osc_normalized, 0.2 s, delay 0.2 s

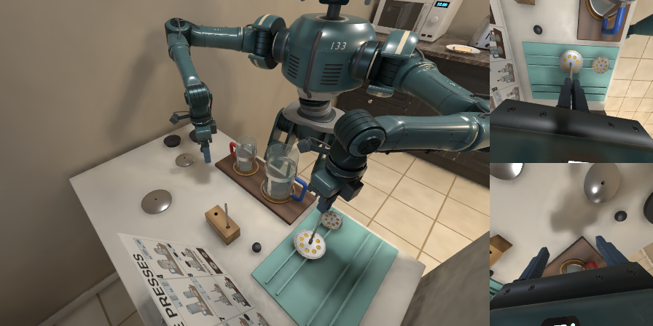R 430 -230 911, 0 0 -100, -68 -73 0, 90. L 508 208 1002, -1 -3 -100, -92 39 0, 4. Base. Camera 862 226 1424, -61 -40 -68, -55 83 0

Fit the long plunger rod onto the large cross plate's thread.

[0.000, 0.000, 0.000, 0.000, 0.000, 0.000, -0.63, -0.006, 0.005, 0.000, 0.000, 0.000, -0.712, 0.99, 0.000, 0.000, 0.000]
